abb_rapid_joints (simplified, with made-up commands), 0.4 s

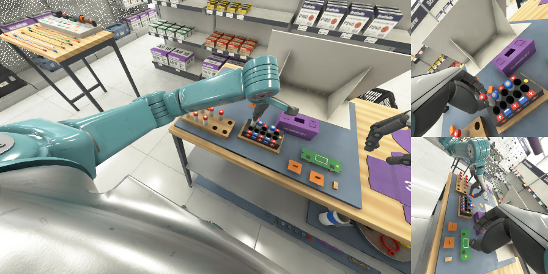R joints 63 56 -30 119 88 -88 -3, 444 -227 210, 0 0 -100, 57 82 0, 22, tips 15 28 124, 24 66 126, 7 65 125. L joints 66 15 -58 105 27 -102 62, 529 42 107, 0 -1 -100, -100 0 0, 10, tips 16 -33 124, 24 -59 126, 7 -58 125. Torso joints 293. Base. Camera 137 34 477, 50 27 -82, 47 -88 0
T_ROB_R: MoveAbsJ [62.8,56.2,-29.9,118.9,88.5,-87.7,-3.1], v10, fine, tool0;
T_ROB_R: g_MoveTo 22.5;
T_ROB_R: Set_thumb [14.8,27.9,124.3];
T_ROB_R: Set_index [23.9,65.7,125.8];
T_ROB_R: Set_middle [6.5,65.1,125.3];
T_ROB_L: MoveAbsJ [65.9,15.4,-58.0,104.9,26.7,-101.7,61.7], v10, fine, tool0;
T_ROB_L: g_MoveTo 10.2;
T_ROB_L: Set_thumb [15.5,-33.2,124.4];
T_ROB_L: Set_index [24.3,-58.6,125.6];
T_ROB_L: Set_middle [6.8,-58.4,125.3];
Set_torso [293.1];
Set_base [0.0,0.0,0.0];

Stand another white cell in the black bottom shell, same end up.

T_ROB_R: g_MoveTo 22.3;
T_ROB_R: Set_thumb [14.9,27.3,124.3];
T_ROB_R: Set_index [23.9,65.8,125.8];
T_ROB_R: Set_middle [6.5,64.9,125.2];
T_ROB_L: MoveAbsJ [62.9,16.5,-59.0,104.8,24.2,-98.0,62.3], v80, fine, tool0;
T_ROB_L: g_MoveTo 0.0;
T_ROB_L: Set_thumb [17.1,-46.4,120.3];
T_ROB_L: Set_index [22.5,-50.8,122.8];
T_ROB_L: Set_middle [6.4,-52.2,122.5];
Set_base [0.0,0.1,0.0];
